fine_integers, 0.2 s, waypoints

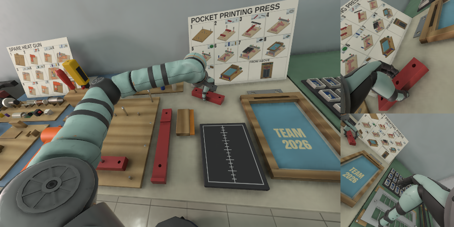R 540 -272 1085, 0 0 -100, 94 34 0, 81, tips 13 -10 103, 18 89 104, 3 90 105. L 631 226 865, 0 0 -100, -100 4 0, 35, tips 13 -15 105, 20 -62 106, 5 -62 106. Base. Head 36 35. Camera 202 52 1251, 49 49 -72, 57 -81 -16
53985,-27241,108461,18017,25702,18,8060,1269,-1046,10327,1779,8914,10422,341,8973,10523,63138,22596,86487,21819,-22598,-49,3495,1316,-1480,10473,2043,-6226,10558,495,-6244,10581,0,0,0,6319,6040

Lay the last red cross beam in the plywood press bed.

53980,-27235,108466,18008,25691,31,8060,1258,-1031,10331,1785,8896,10429,337,8961,10529,63141,22604,86494,21821,-22598,-51,1743,1312,-2517,10296,1963,-5581,10484,498,-5697,10422,15,-5,-4,6317,6039
